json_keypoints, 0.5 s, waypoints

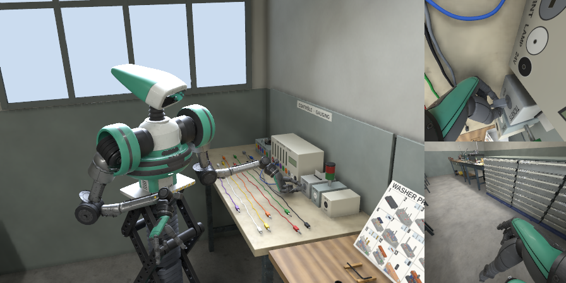R 277 -196 91, 60 0 -80, -1 -100 -1, 72, tips 15 -12 123, 15 106 124, 6 43 74, -10 40 66, -22 39 60. L 302 643 49, 98 17 -2, 2 2 100, 6, tips 14 -31 125, 16 -59 126, 6 -45 62, -10 -43 56, -22 -42 51. Base. Camera 1170 -859 850, -67 68 -30, 72 69 -5
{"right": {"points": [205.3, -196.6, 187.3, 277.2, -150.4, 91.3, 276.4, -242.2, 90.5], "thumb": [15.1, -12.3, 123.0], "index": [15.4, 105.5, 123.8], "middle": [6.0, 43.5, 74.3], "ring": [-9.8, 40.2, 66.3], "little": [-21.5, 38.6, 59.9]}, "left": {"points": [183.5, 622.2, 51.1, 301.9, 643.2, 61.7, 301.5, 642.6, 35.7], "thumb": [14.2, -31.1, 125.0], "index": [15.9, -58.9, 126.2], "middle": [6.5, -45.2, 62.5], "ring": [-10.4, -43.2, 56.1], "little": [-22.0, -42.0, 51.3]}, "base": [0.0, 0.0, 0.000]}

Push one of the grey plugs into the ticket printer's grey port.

{"right": {"points": [205.3, -196.4, 187.3, 277.1, -150.3, 91.4, 276.4, -241.8, 90.5], "thumb": [14.9, -12.0, 123.1], "index": [15.6, 105.6, 124.2], "middle": [6.0, 43.5, 74.2], "ring": [-9.8, 40.2, 66.2], "little": [-21.3, 38.6, 59.9]}, "left": {"points": [182.0, 632.9, 51.8, 301.4, 646.6, 59.4, 301.0, 646.2, 39.4], "thumb": [16.5, -48.9, 119.4], "index": [18.7, -41.1, 119.8], "middle": [6.4, -45.2, 63.2], "ring": [-10.7, -42.8, 55.6], "little": [-21.6, -42.0, 51.3]}, "base": [0.0, 0.1, 0.000]}
